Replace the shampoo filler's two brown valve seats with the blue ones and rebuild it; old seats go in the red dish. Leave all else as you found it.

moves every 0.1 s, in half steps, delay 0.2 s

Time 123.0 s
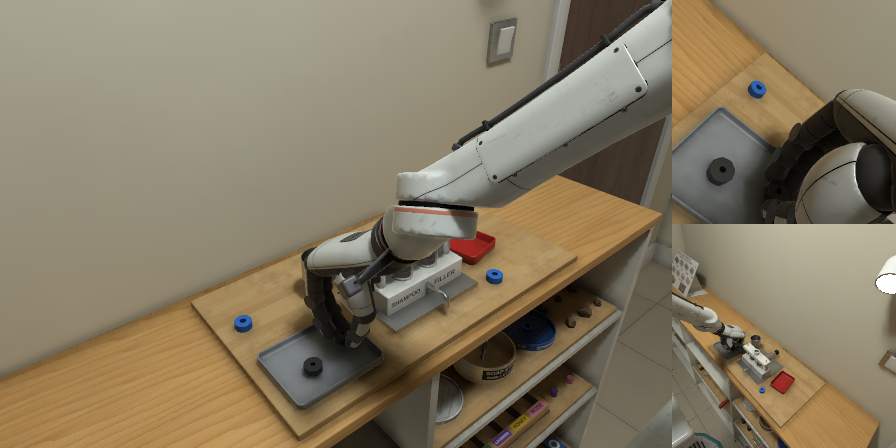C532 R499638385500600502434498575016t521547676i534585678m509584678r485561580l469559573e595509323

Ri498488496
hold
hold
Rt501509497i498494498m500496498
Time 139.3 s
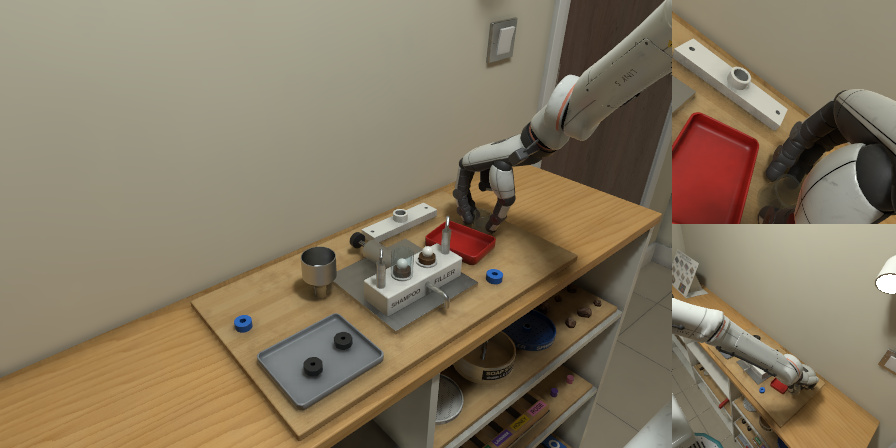C532 R569639464500600502440498580028t522540677i534587678m509590678r486560584l469558576e600516354

Rt500499500i500499500m500499500
Ri500501500m500501500
R499500497500498500500t500498500i500502500m500502500
R501498498t500498500i500503500m500503500
R501496498t500497500i500504500m500503500
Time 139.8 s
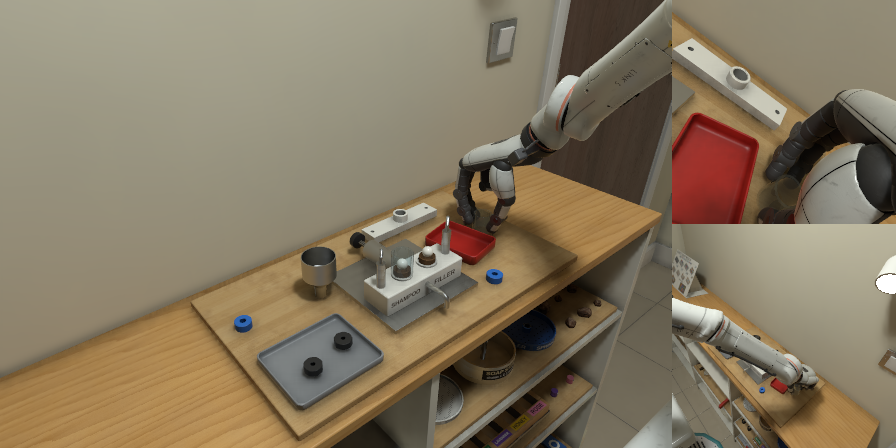C532 R569639464500600502441498580031t522538677i534588678m509592678r486560584l469558576e600516354

R501490498t500493500i500512500m500508500r500499503l500499502
R501484498t500491500i500514500m500511500r500498506l501497504
R500476500t500494500r500498506l501498504
R501470498r500499506l501498504
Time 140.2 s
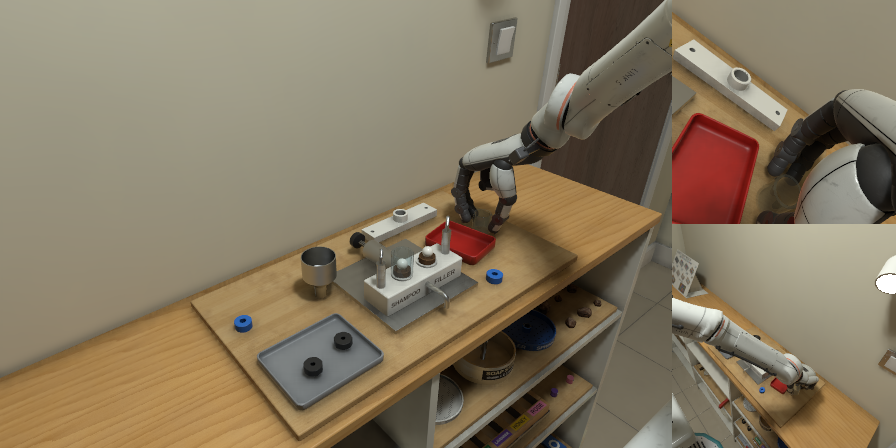C532 R569637464500600502441498580050t521530677i534601678m509602678r486558588l470555579e601516353

R501462498r500500503
R498454495r500500503l500500502
R485448481l500501502
R467448463
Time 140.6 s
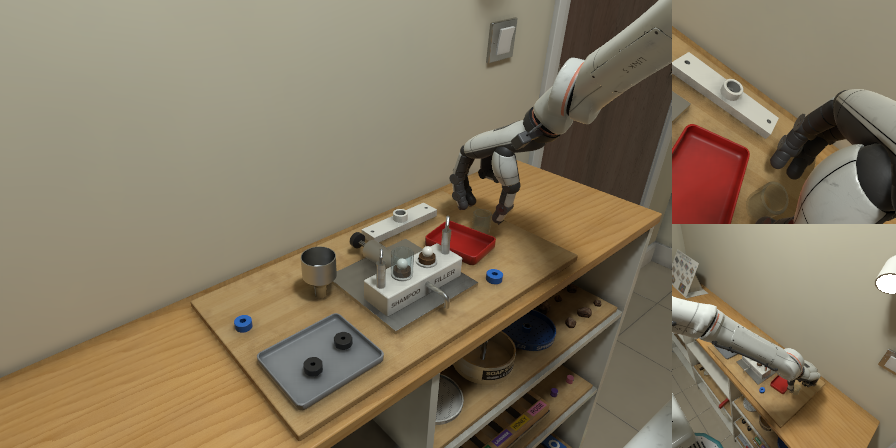C532 R569630464500600502441498580054t521528677i534604678m509604678r486557592l470554582e601514349

R452448444l500501502
R442450430
R436452424
R434458423
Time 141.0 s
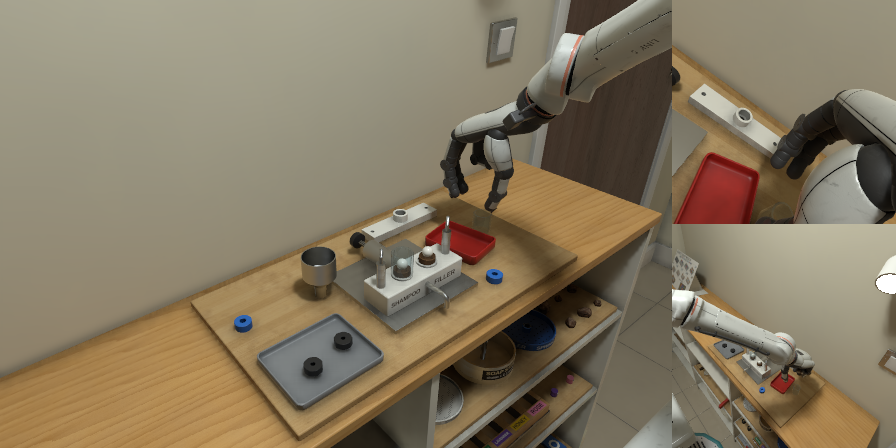C532 R559618453500600503441498581054t521528677i534604678m509604678r486557593l469556585e600510336

R434464423497500501500
R435468421l501500500
R433472420
R431480420
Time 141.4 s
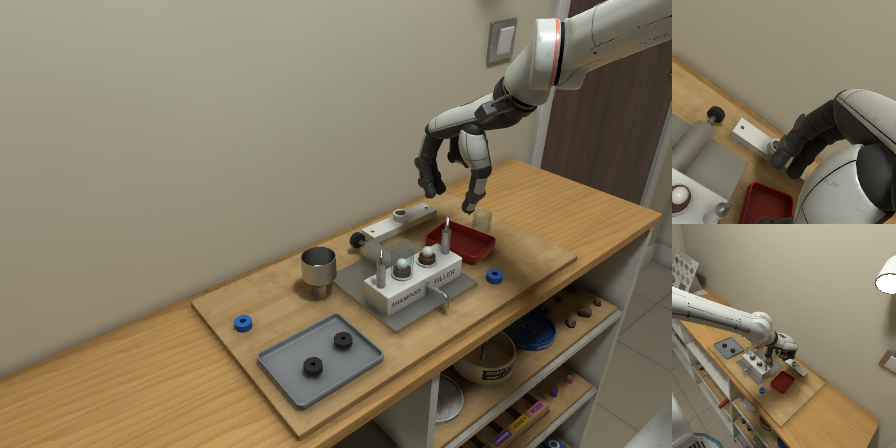C532 R542609434500600503441498581054t521528677i534604678m509604678r486557594l470556585e603509321

R430492421
R434504423
R447522437
R463534458
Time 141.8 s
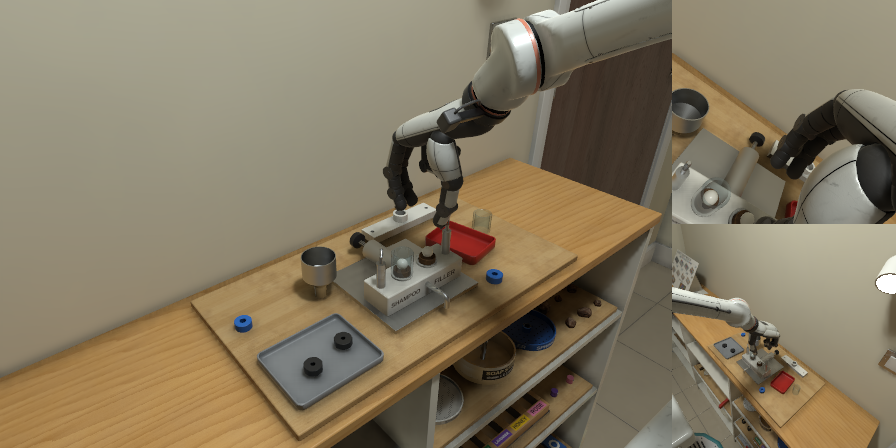C532 R527609417500600503441498581054t522528677i534604678m509604678r486557594l470556585e607509313

R480536478
R493528492497500501500
R501514498497500501500
R501504498
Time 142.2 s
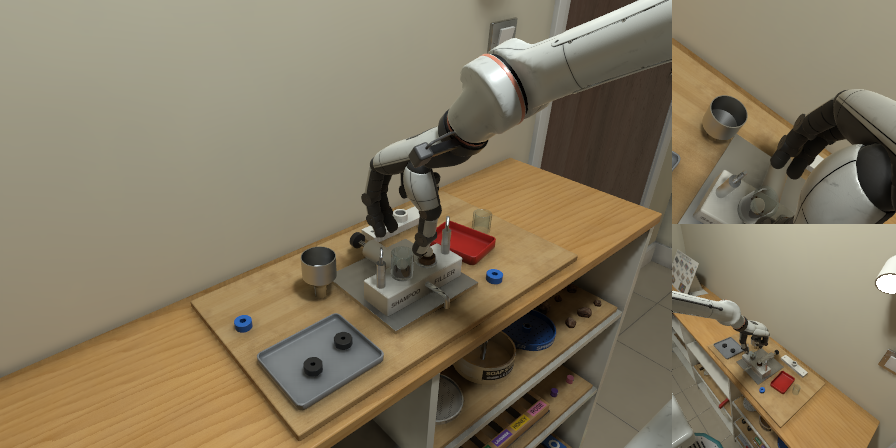C532 R523616413500600502441499581054t522528677i534604678m509604678r486557594l470556585e606509315

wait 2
R502498501
hold
R502508501t500506500i500494500m500495500
R502528501
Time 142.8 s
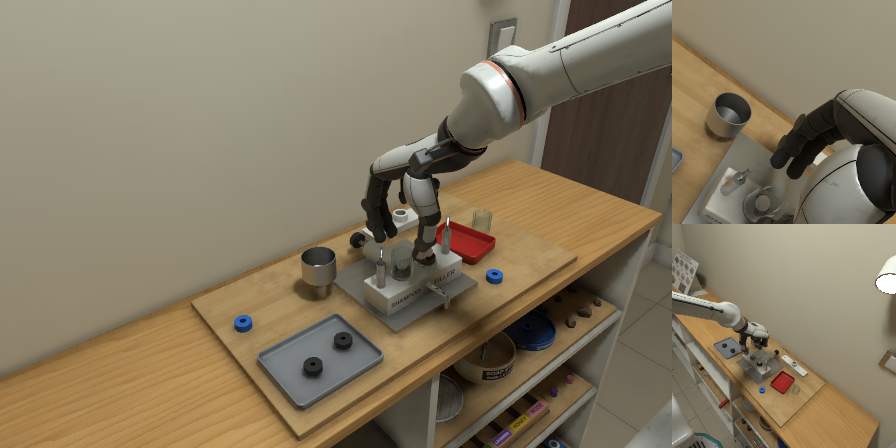C532 R523616413500600501441499581054t522528677i534604678m509604678r486557594l470556585e606509315

R502540501t500505500i500494500m500495500
R502536501t500505500i500494500m500495500
R503524499i500494500m500495500
R503514499t500505500i500494500m500495500
